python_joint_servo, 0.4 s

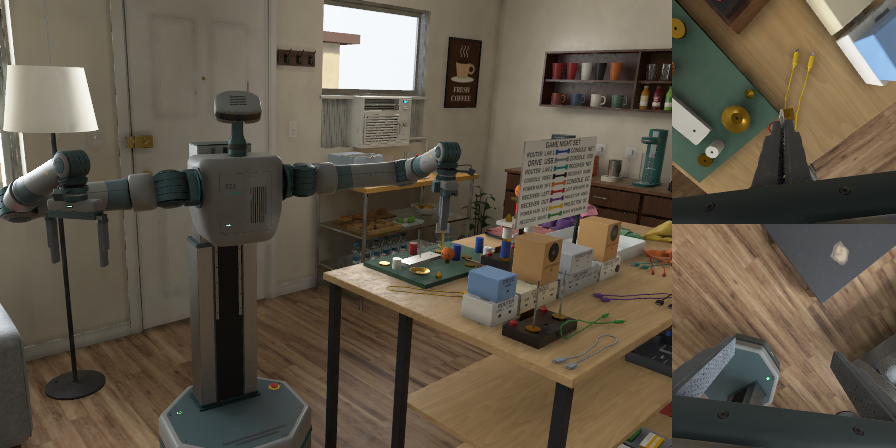R joints 112 104 -83 131 105 -115 68, 281 -545 234, 0 0 -100, -63 -78 0, 128. L joints 86 87 -65 103 -85 110 -97, 436 602 241, 0 1 -100, 91 -40 0, 3. Torso joints 654. Base. Camera 1856 -715 712, -83 51 -24, 52 85 3
right.servo_j([1.952, 1.819, -1.450, 2.279, 1.828, -1.999, 1.191])
right.gripper.move(0.128)
left.servo_j([1.496, 1.516, -1.133, 1.805, -1.492, 1.922, -1.686])
left.gripper.move(0.003)
torso.move(0.654)
base.move(0.000, 0.000, 0.000)

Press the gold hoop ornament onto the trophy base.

right.servo_j([1.949, 1.811, -1.454, 2.275, 1.824, -1.995, 1.193])
left.servo_j([1.494, 1.509, -1.135, 1.796, -1.495, 1.921, -1.688])
left.gripper.move(0.000)
base.move(0.068, 0.003, 0.004)
